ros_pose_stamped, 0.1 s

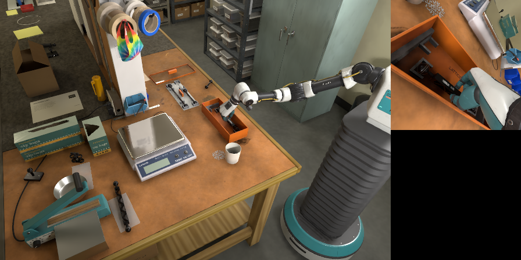R 456 -638 23, -27 -18 -94, 95 -21 -24, 0, tips 15 38 123, 16 56 124, 7 45 63, -10 43 56, -22 41 50. Base. Camera 1372 227 1120, -44 -57 -69, -79 61 0
pose: {position: {x: 0.4560, y: -0.6383, z: 0.0231}, orientation: {x: -0.759, y: -0.629, z: 0.166, w: 0.018}}
gripper: {position: 0.0000}
thumb: {thumb_x: 0.0155, thumb_y: 0.0376, thumb_z: 0.1232}
index: {index_x: 0.0162, index_y: 0.0558, index_z: 0.1243}
middle: {middle_x: 0.0067, middle_y: 0.0452, middle_z: 0.0629}
ring: {ring_x: -0.0098, ring_y: 0.0430, ring_z: 0.0556}
little: {little_x: -0.0222, little_y: 0.0414, little_z: 0.0505}
base: {forward: 0.0000, left: 0.0000, turn_left: 0.000}

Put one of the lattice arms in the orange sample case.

pose: {position: {x: 0.4562, y: -0.6378, z: 0.0228}, orientation: {x: -0.759, y: -0.629, z: 0.165, w: 0.018}}
thumb: {thumb_x: 0.0147, thumb_y: 0.0376, thumb_z: 0.1232}
index: {index_x: 0.0162, index_y: 0.0557, index_z: 0.1253}
middle: {middle_x: 0.0066, middle_y: 0.0445, middle_z: 0.0627}
ring: {ring_x: -0.0099, ring_y: 0.0431, ring_z: 0.0555}
little: {little_x: -0.0219, little_y: 0.0415, little_z: 0.0504}
base: {forward: 0.0000, left: 0.0001, turn_left: 0.000}
